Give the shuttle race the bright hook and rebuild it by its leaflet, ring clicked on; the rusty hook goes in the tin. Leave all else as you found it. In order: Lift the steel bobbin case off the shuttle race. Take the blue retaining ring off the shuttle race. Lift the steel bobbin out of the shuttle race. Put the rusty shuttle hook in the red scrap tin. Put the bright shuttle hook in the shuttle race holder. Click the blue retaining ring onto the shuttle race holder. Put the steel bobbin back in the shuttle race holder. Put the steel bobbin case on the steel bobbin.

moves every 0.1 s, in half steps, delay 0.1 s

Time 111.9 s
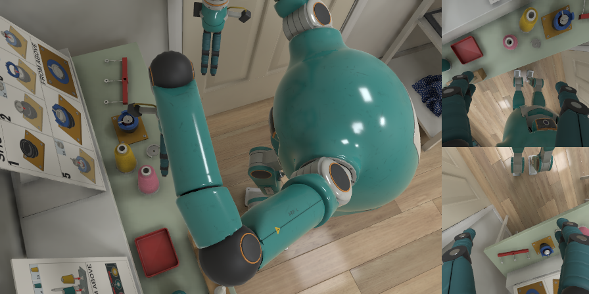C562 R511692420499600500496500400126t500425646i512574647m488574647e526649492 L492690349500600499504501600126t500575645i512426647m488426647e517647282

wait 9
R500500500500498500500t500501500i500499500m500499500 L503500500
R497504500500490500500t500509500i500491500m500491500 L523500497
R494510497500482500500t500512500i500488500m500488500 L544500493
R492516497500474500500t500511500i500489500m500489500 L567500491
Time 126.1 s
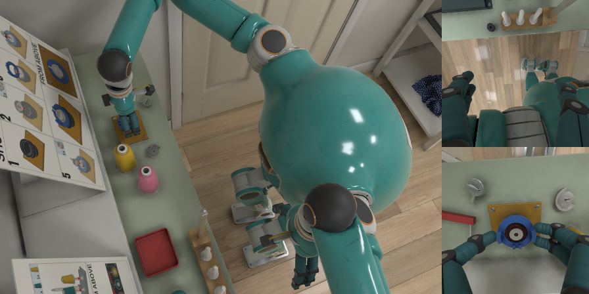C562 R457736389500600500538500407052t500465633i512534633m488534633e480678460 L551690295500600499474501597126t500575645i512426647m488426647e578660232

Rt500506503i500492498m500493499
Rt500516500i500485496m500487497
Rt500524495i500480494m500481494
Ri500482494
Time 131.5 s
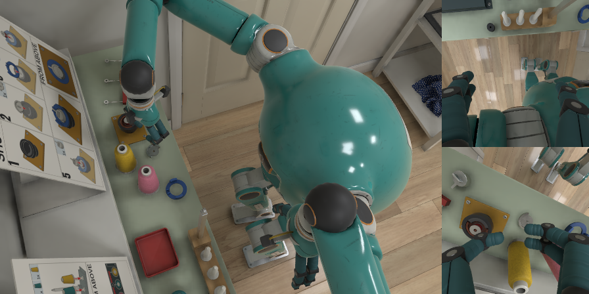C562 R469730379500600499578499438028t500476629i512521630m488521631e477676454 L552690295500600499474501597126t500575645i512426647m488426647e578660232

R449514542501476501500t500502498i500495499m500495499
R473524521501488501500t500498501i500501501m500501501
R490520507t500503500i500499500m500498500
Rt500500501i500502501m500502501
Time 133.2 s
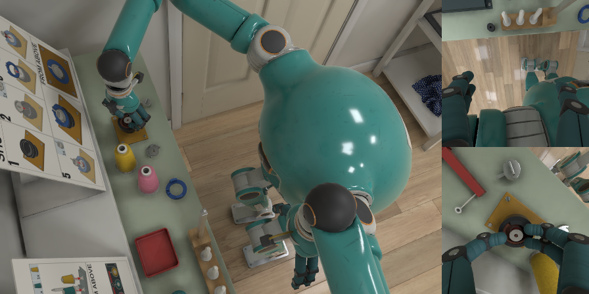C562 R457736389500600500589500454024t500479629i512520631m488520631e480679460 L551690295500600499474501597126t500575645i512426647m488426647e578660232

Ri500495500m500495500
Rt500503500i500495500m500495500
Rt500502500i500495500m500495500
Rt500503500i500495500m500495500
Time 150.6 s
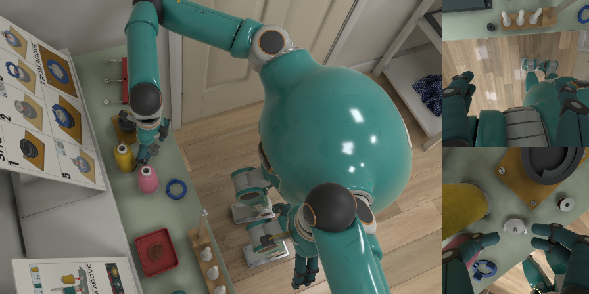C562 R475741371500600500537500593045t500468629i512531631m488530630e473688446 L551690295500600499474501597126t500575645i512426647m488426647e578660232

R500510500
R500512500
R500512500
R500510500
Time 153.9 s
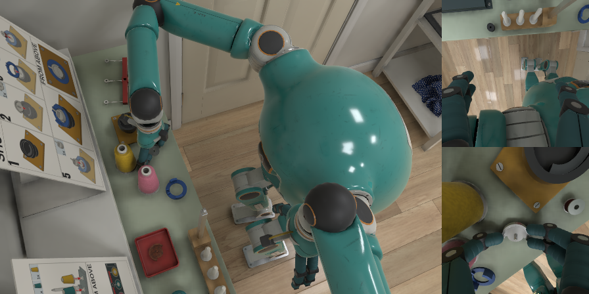C562 R475745371500600500537500593033t500474630i512523630m488525631e472690446 L551690295500600499474501597126t500575645i512426647m488426647e578660232

R500430503500504500500
R501442507500528500500
R506464511500556500500
R508484514501574499500e506478514
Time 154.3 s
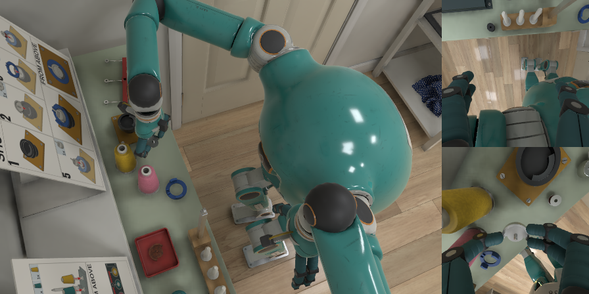C562 R475734372500600500541500591033t500474630i512523630m488525631e473684446 L551690295500600499474501597126t500575645i512426647m488426647e578660232

R508494514501580499500t500506497m500494498
R506498514501584499500t500507497i500495499
R504500516501584499500
R504500516501584501500
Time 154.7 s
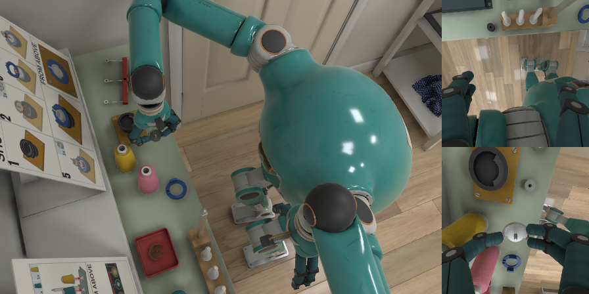C562 R477730375500600500587500549033t500474630i512523630m488525631e475681449 L552690295500600499474501597126t500575645i512426647m488426647e578660232

R501500516501584501500i500495498m500493497e510484516
R497500514501584499500
R494500514501584499500
R491500514500584500500
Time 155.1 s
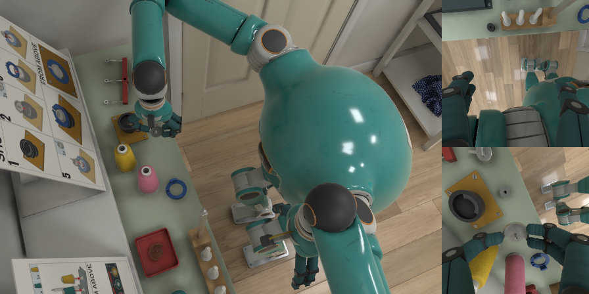C562 R477730378500600500599500488033t500474630i512523631m488525631e476678453 L552690295500600499474501597126t500575645i512426647m488426647e578660232

R490500513500584500500
R490500513500584500500
R487500513500584500500e510486513
R487500513501582499500
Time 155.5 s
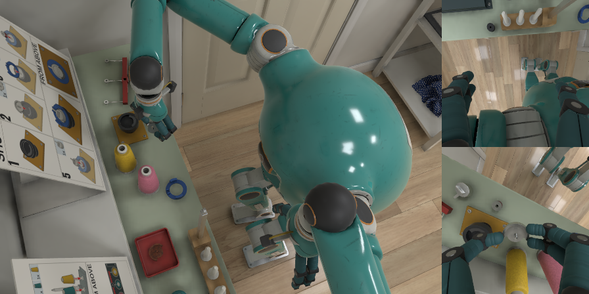C562 R475730381500600500573500432033t500474630i512523631m488525631e478678456 L551690295500600499474501597126t500575645i512426647m488426647e578660232

R487500513501584499500
R487502513500584500500
R487500513500584500500
R487500513500584500500
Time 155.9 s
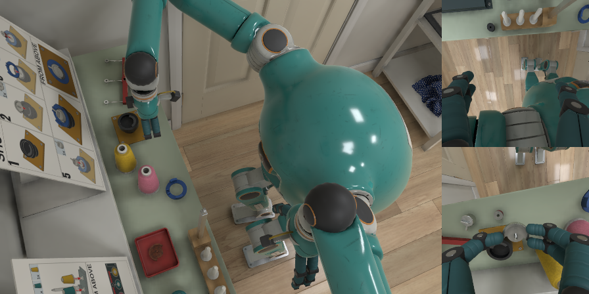C562 R473730384500600500519500402033t500474630i512523631m488525631e480676458 L551690295500600499474501597126t500575645i512426647m488426647e578660232

R487500513500584500500e508492509
R486500511501584499500e507490507
R486498508500584500500e506494506
R486498508500584500500e504494501
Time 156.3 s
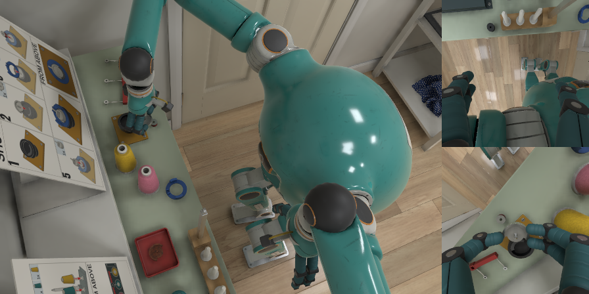C562 R470730387500600500457500410033t500474630i512523631m488525631e481674460 L551690295500600499474501597126t500575645i512426647m488426647e578660232

R486500508500584500500e504496504
R484500507500584500500e504494504
R483500505500584500500e501496499
R483500503501584499500e500494497
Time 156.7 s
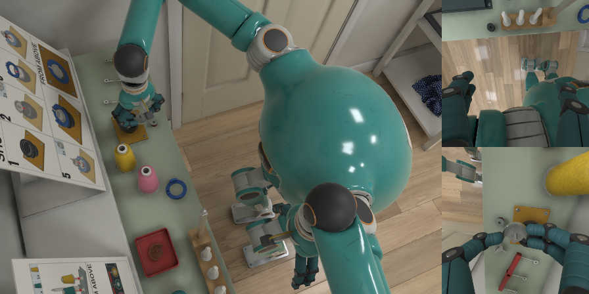C562 R466730388500600500412500453033t500474630i512523631m488525631e482673462 L551690295500600499474501597126t500575645i512426647m488426647e578660232

R483500503501584499500
R483500503501584501500
R483500503501582501500
R482500501500584500500
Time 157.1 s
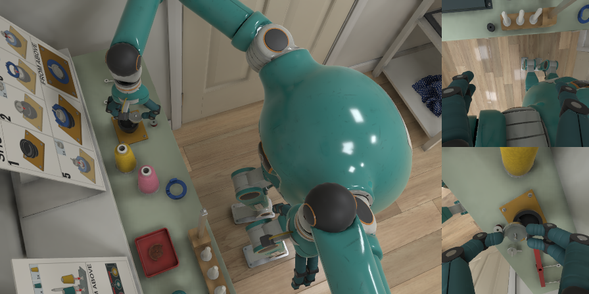C562 R463730389500600500401500515033t500474630i512523631m488525631e482673461 L551690295500600499474501597126t500575645i512426647m488426647e578660232

R482500501500584500500
R484502501500580500500e500490494
R489504500500570500500e500494497
R492512500500548500500e499502499
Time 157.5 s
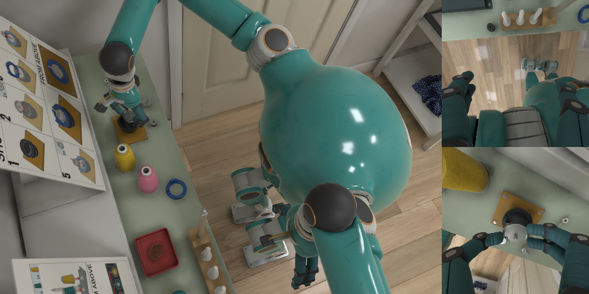C562 R459731390500600500428500569033t500474630i512523631m488525631e482672460 L551690295500600499474501597126t500575645i512426647m488426647e578660232

R493520501500524500500
R496514501
R499504499500502500500
R500500500
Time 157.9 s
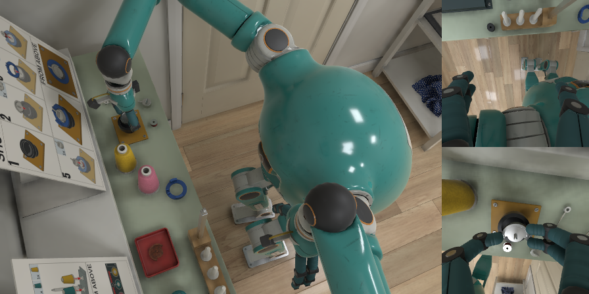C562 R457733390500600500446500584033t500474630i512523631m488525631e482673460 L551690295500600499474501597126t500575645i512426647m488426647e578660232

R500500500
hold
R499504499
R499508496500502500500
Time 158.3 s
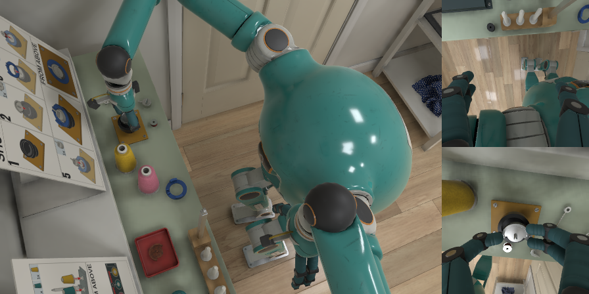C562 R457733390500600500447500585033t500474630i512523631m488525631e482673460 L551690295500600499474501597126t500575645i512426647m488426647e578660232

R499510496
R499508496500502500500
R499504499500502500500
hold
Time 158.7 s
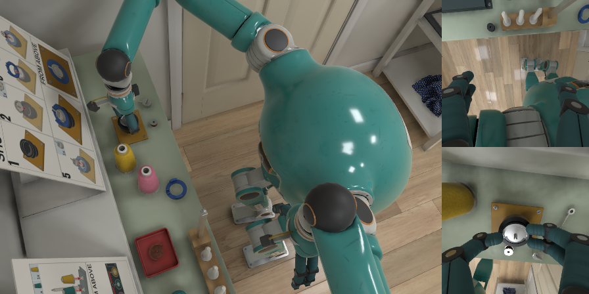C562 R457735389500600500448500585033t500474630i512523631m488525631e481673459 L551690295500600499474501597126t500575645i512426647m488426647e578660232

hold
R500502500
R500504500
R500506500
R500506500
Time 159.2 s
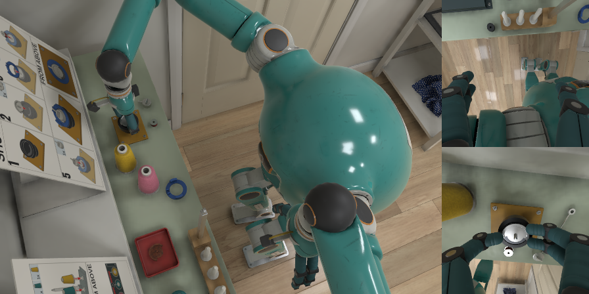C562 R457736389500600500448500585033t500474630i512523631m488525631e481674459 L551690295500600499474501597126t500575645i512426647m488426647e578660232

R500508500
R500508500
R500506500
R500500500
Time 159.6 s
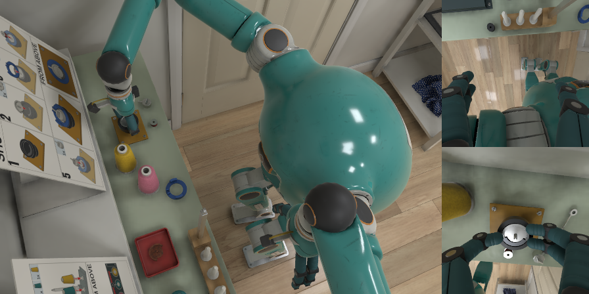C562 R457737389500600500448500585033t500474630i512523630m488525630e481674459 L552690295500600499474501597126t500575645i512426647m488426647e578660232

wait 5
Rt500504498i500497499m500496499
Rt500501500i500499500m500499500
Rt500499500i500501500m500501500
Rt500497500i500503500m500503500
Rt500496500i500504500m500504500
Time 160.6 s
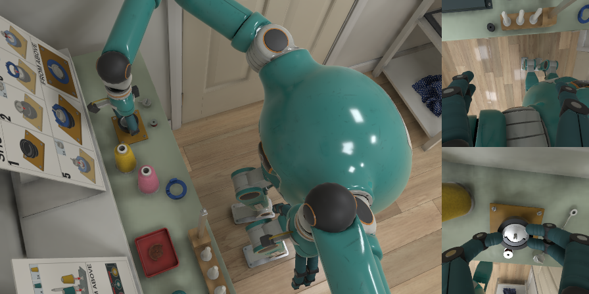C562 R457737389500600500448500585033t500474630i512522630m488524630e481674459 L551690295500600499474501597126t500575645i512426647m488426647e578660232

hold
Rm500503500
hold
hold
hold
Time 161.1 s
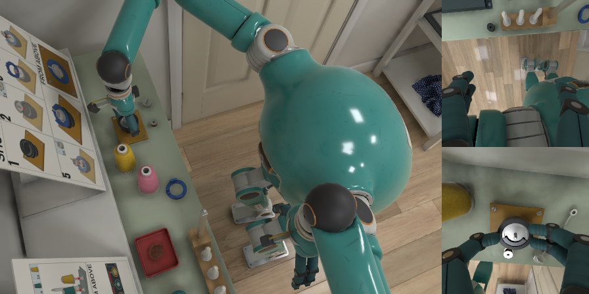C562 R457737389500600500448500585040t500470630i512526630m488529630e481674459 L551690295500600499474501597126t500575645i512426647m488426647e578660232

R506478500
R513460499500496500500t500497500i500505500m500504501
R528464495500468500500t500493505i500511508m500508508
R545480492500438500500t500491508
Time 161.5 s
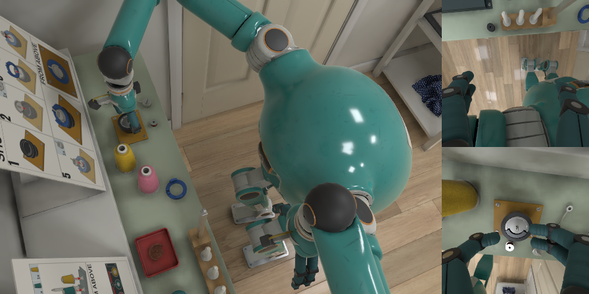C562 R459732389500600500445500583044t500468630i512528631m488531631e481673460 L551690295500600499474501597126t500575645i512426647m488426647e578660232

R558492491500424500500i500508507m500506506
R562498489500420500500i500503502
R562500484500418500500t500500501e497494491
R560500475500418500500e492492483
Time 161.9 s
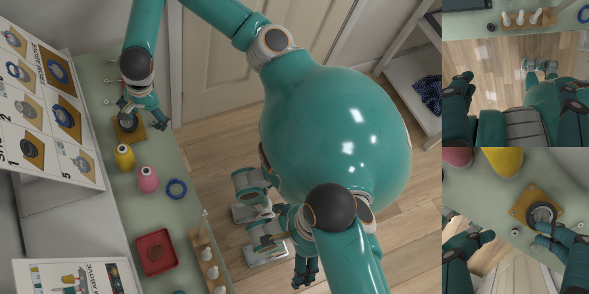C562 R471730386499600500408499540060t500460638i512538639m488538638e482672460 L551690295500600499474501597126t500575645i512426647m488426647e578660232

R556500468499418499500
R553500462499418499500
R547500457500420500500
R543500450500418500500
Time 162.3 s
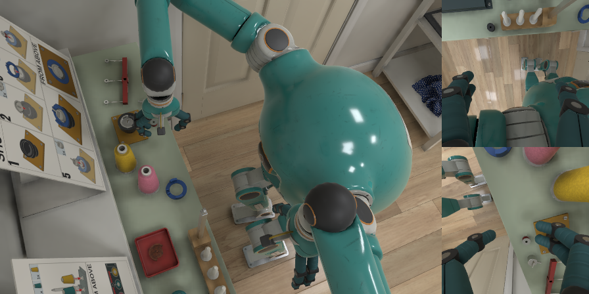C562 R483730379499600500402499479060t500461638i512538638m488538638e479672455 L551690295500600499474501597126t500575645i512426647m488426647e578660232

R543500447501418499500e474502433
R543500447499418499500e480498433
R540500447499420499500
R537500447499420499500
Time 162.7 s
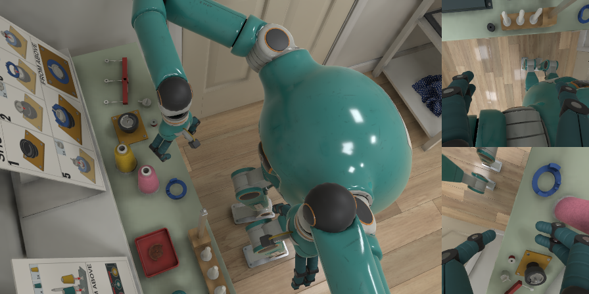C562 R492730367500600500433500426060t500461638i512538638m488538638e473672441 L551690295500600499474501597126t500575645i512426647m488426647e578660232

R525500445500418500500
R511500442500418500500
R495500441497418500500
R484504440497420500500e495514449
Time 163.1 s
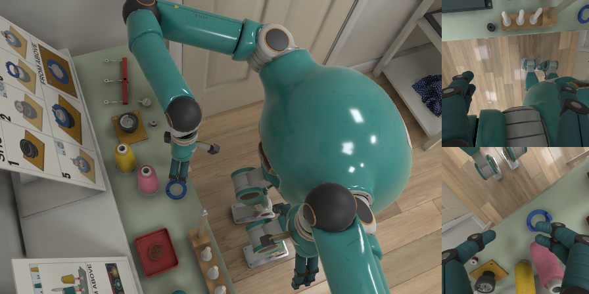C562 R497730355500600500488500401060t500461638i512538638m488538638e470675426 L551690295500600499474501597126t500575645i512426647m488426647e578660232

R479514447500430500500
R482526459499444501500
R489536477499468501500
R494536491499488501500
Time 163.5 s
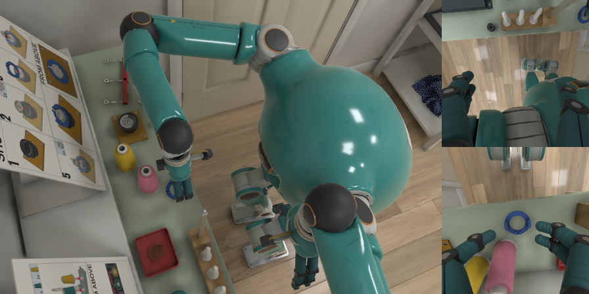C562 R493734344500600500535500406060t500461638i512538638m488538638e469679415 L551690295500600499474501597126t500575645i512426647m488426647e578660232

R499522499
R501508501
R500502500
hold
